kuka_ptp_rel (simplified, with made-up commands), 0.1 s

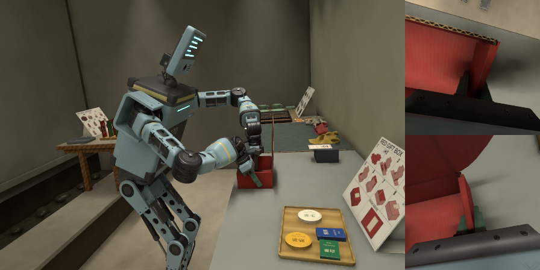R joints 80 33 -78 109 33 -82 70, 525 -116 25, 48 3 -87, 7 -100 1, 9. L joints 117 24 -117 96 -92 63 -103, 487 113 22, 1 0 -100, -8 100 0, 17. Torso joints 422. Base. Camera 682 -1320 546, -31 93 -22, 95 29 -11

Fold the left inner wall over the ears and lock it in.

R: PTP_REL {A1 0.02, A2 -0.05, A3 -0.02, A4 0.04, A5 -0.03, A6 -0.09, A7 0.05}
R: GRIP(0.0)
L: PTP_REL {A1 0.11, A2 0.47, A3 -0.01, A4 0.36, A5 -0.13, A6 -0.08, A7 -0.08}
L: GRIP(13.2)
